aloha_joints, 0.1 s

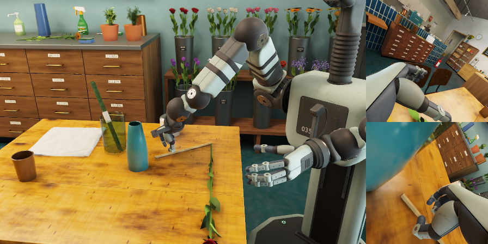R joints 143 -11 -13 111 26 -41 80, 422 -362 724, -9 2 -100, -22 -98 0, 16, tips 14 19 90, 14 60 91, 5 37 63, -8 34 56. L joints 141 40 43 139 11 54 43, 497 49 892, 49 -86 -14, -87 -50 4, 81, tips 13 10 103, 18 -89 104, 3 -89 105, -11 -90 102. Torso joints 460. Camera 986 408 1232, -58 -71 -39, -77 64 -2
[2.467, 0.700, 0.753, 2.424, 0.186, 0.947, 0.758, 1.00, 0.013, 0.010, 0.103, 0.018, -0.089, 0.104, 0.003, -0.089, 0.105, -0.011, -0.090, 0.102, 2.494, -0.188, -0.220, 1.938, 0.460, -0.707, 1.390, 0.20, 0.014, 0.019, 0.090, 0.014, 0.060, 0.091, 0.005, 0.037, 0.063, -0.008, 0.034, 0.056, 0.460]

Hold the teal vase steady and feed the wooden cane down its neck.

[2.466, 0.700, 0.753, 2.423, 0.185, 0.947, 0.757, 1.00, 0.013, 0.010, 0.103, 0.018, -0.089, 0.104, 0.003, -0.089, 0.105, -0.011, -0.090, 0.102, 2.490, -0.186, -0.220, 1.940, 0.459, -0.700, 1.393, 0.20, 0.013, 0.019, 0.090, 0.014, 0.060, 0.092, 0.005, 0.036, 0.063, -0.008, 0.033, 0.056, 0.460]
